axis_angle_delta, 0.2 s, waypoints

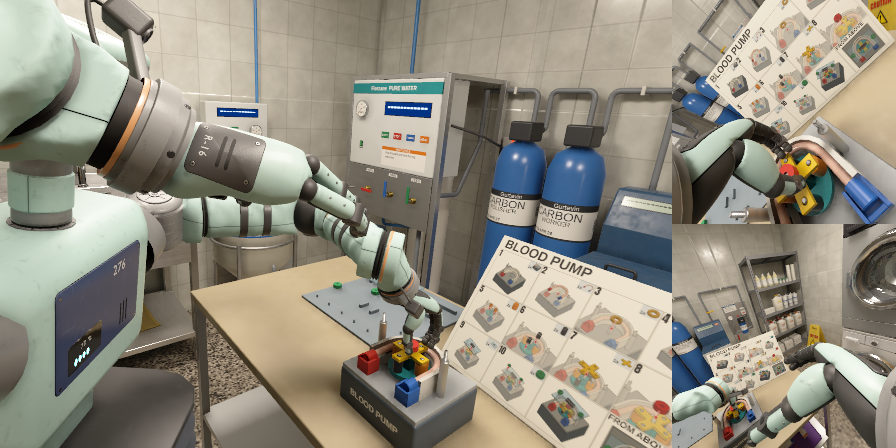R 375 -159 437, 22 80 -55, 96 -29 -4, 81, tips 13 -10 103, 18 89 104, 3 90 105. L 562 123 134, -1 1 -100, -82 -58 0, 32, tips 13 -17 104, 20 -61 105, 6 -62 105. Base. Camera 402 -474 516, 1 96 -28, 100 0 5

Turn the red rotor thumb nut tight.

right position: -0.2 0.2 0.1; rotation: -0.97 -0.23 0.00 0.1
left position: -1.8 2.5 0.1; rotation: -0.64 -0.77 -0.09 0.3; gripper: 3.2; thumb: 0.0 0.0 0.0; index: 0.0 0.0 0.0; middle: 0.0 0.0 0.0
base: 0.0 0.0 0.0
